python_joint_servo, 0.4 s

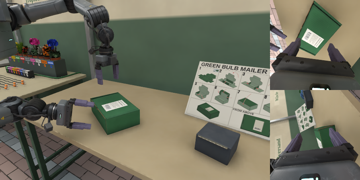R joints -23 23 -52 122 65 -10 -92, 368 -169 114, 96 -16 -24, -24 4 -97, 94. L joints 105 4 -112 87 -70 16 116, 480 -14 213, 0 0 -100, 84 55 0, 94. Torso joints 460. Base. Camera 374 -795 458, 28 89 -37, 95 -31 -3
right.servo_j([-0.401, 0.402, -0.905, 2.134, 1.141, -0.171, -1.613])
right.gripper.move(0.094)
left.servo_j([1.841, 0.067, -1.955, 1.524, -1.220, 0.287, 2.033])
left.gripper.move(0.094)
torso.move(0.460)
base.move(0.000, 0.000, 0.000)

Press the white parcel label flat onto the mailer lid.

finish()
